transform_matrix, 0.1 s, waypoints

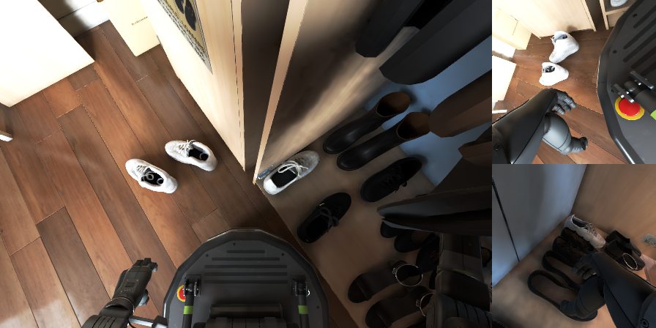R 314 -637 135, 20 -14 -97, -80 -60 -8, 59, tips 15 10 124, 21 84 126, 4 84 125, -13 85 122, -27 87 109. L 113 287 170, -33 12 -94, -94 1 33, 63, tips 15 -8 124, 21 -86 125, 4 -86 125, -13 -86 122, -27 -88 110. Base. Head 0 46. Camera 312 -1 869, 23 0 -97, 0 -100 0
right matrix: 0.566 -0.800 0.199 0.314 -0.791 -0.595 -0.141 -0.637 0.232 -0.077 -0.970 0.135; gripper: 0.059; thumb: 0.015 0.010 0.124; index: 0.021 0.084 0.126; middle: 0.004 0.084 0.125; ring: -0.013 0.085 0.122; little: -0.027 0.087 0.109
left matrix: -0.049 -0.943 -0.330 0.113 -0.993 0.010 0.119 0.287 -0.108 0.333 -0.937 0.170; gripper: 0.063; thumb: 0.015 -0.008 0.124; index: 0.021 -0.086 0.125; middle: 0.004 -0.086 0.125; ring: -0.013 -0.086 0.122; little: -0.027 -0.088 0.110
base: 0.000 0.000 0.000
head: -0.002 0.804

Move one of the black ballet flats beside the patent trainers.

right matrix: 0.538 -0.819 0.201 0.315 -0.805 -0.569 -0.168 -0.639 0.252 -0.071 -0.965 0.114; gripper: 0.060; thumb: 0.015 0.009 0.124
left matrix: -0.049 -0.943 -0.328 0.113 -0.993 0.011 0.118 0.287 -0.107 0.332 -0.937 0.170; middle: 0.004 -0.085 0.125; little: -0.028 -0.090 0.109
head: -0.002 0.794
